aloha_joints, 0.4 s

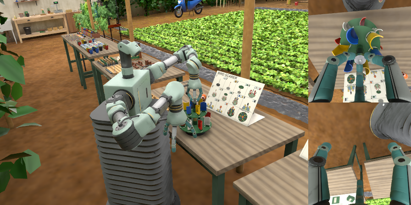R joints 101 62 -76 126 -121 134 107, 368 -291 277, 1 0 -100, -1 100 0, 142, tips 0 -82 147, 71 41 147, -71 41 147. L joints 112 56 -100 133 -109 106 -157, 354 238 227, 0 0 -100, -94 33 0, 23, tips 0 21 146, 16 -10 146, -16 -9 146. Torso joints 320. Base. Camera 630 -1276 942, -31 85 -42, 95 30 -9
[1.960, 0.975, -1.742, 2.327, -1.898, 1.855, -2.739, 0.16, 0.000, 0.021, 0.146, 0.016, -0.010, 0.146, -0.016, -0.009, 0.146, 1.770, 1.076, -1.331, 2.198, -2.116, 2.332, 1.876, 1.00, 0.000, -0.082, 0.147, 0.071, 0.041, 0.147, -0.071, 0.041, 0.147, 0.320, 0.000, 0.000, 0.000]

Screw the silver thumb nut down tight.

[1.969, 0.974, -1.749, 2.328, -1.896, 1.852, -2.845, 0.21, 0.000, 0.024, 0.146, 0.020, -0.012, 0.146, -0.018, -0.011, 0.146, 1.769, 1.075, -1.331, 2.197, -2.116, 2.331, 1.875, 1.00, 0.000, -0.082, 0.147, 0.071, 0.041, 0.147, -0.071, 0.041, 0.147, 0.320, 0.000, 0.000, 0.000]
